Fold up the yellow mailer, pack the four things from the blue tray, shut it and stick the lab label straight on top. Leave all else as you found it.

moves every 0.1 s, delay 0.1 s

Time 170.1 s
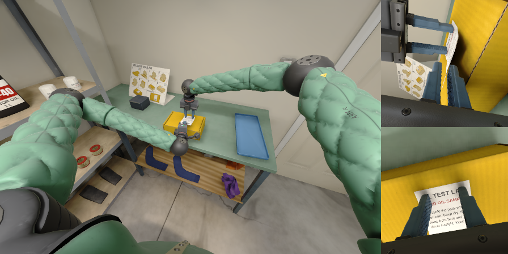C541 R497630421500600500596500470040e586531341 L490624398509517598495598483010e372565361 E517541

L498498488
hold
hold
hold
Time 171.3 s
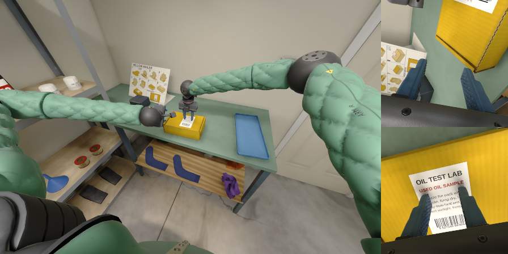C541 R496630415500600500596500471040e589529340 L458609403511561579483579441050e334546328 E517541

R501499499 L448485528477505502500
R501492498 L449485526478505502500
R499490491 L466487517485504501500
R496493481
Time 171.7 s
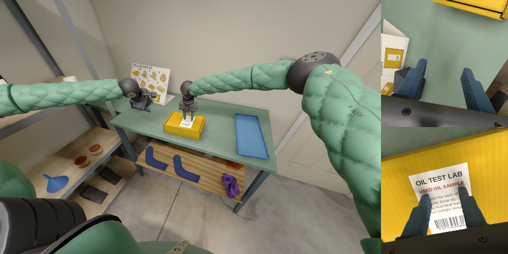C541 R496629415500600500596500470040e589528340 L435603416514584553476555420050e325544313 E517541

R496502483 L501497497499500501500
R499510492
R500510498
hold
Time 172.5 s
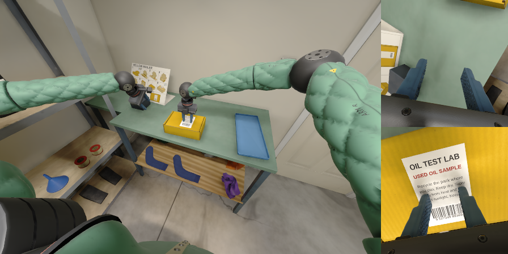C541 R494629410500600500596500470040e590527339 L432603417515587548475550417050e325544313 E517541

R496502483
R499510492
R500510498
hold
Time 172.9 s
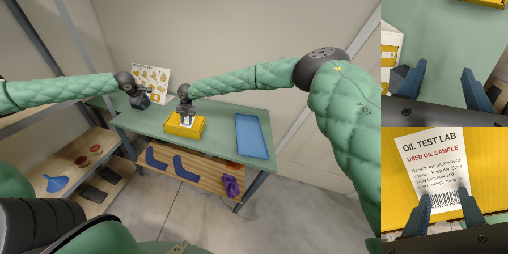C541 R493630405500600500596500471040e591527339 L432602417515587548475550417050e325544313 E517541

R501498499e494504502
R501491499e494498501
R498489491e495498501
R496493481
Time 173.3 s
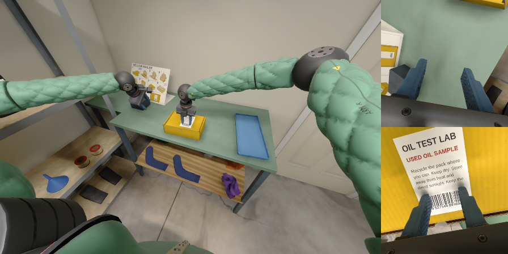C541 R493629405500600500596500470040e591525339 L432603417515587548475550417050e325544313 E517541

R497503483
R499511492
R500510498
R501503500
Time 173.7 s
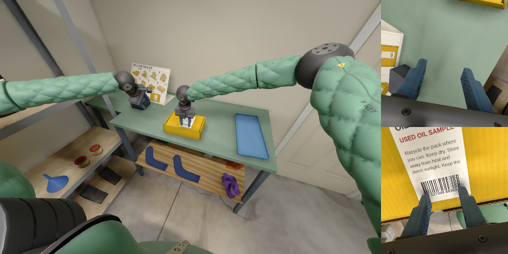C541 R491630399500600500596500470040e591524339 L432602417515587548475550417050e325544313 E517541

R504483499500500501500
R510459499501500502500
R526453498502500507500e535484486
R545465496504500512500e558496479
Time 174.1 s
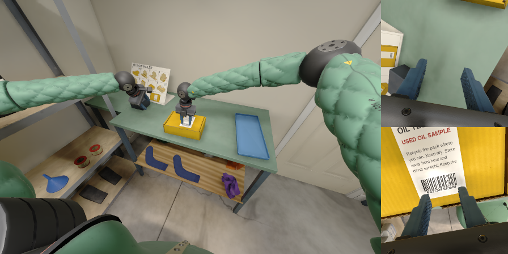C541 R493623399499600501595502470040e595520336 L432603417515587548475550417050e325544313 E517541

R556476496504500515500e571509473
R557479497504500516500e569516470
R556480497504500515500e566519466
R553480497504500514500e559521465
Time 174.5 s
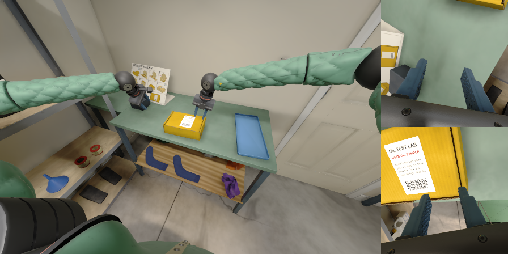C541 R515611398478597507593523471040e626519323 L432602417515587548474550417050e325544313 E517541

R536486497503500510500
R514493498
hold
hold
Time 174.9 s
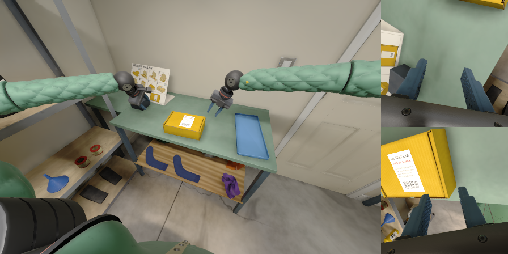C541 R529605398464593511588538473040e643524311 L431602418515587548475550417050e323544313 E517541

hold
hold
R503498498
R503498497 L502497498
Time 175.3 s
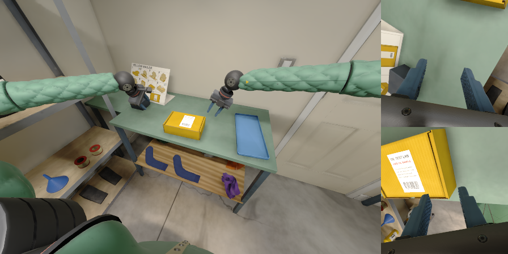C541 R530605398464593511589537473040e644524311 L431602417515587548475550417050e324544313 E517541

L501498498
hold
hold
hold
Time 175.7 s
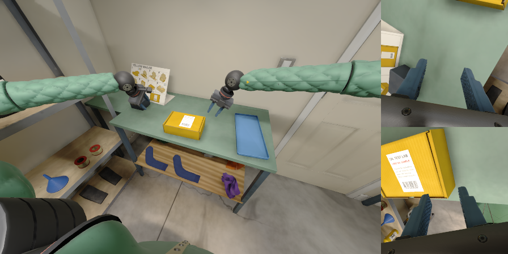C541 R530605397464593511589537473040e644524311 L431602417515587548475550417050e324544313 E517541

hold
hold
hold
hold
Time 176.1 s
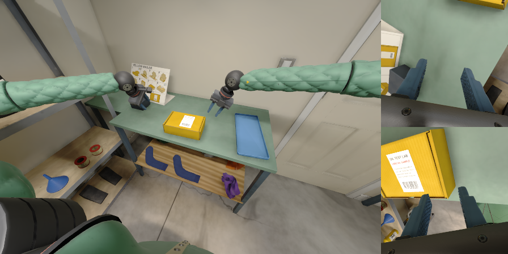C541 R530605397464593511589537473040e644524311 L432602417515587548475550417050e324544313 E517541

hold
hold
hold
hold
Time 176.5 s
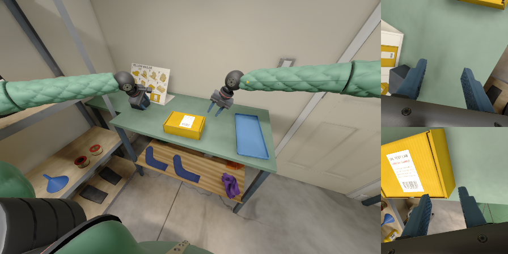C541 R530605397464593511589537473040e644524311 L432602417515587548475550417050e324544313 E517541

done
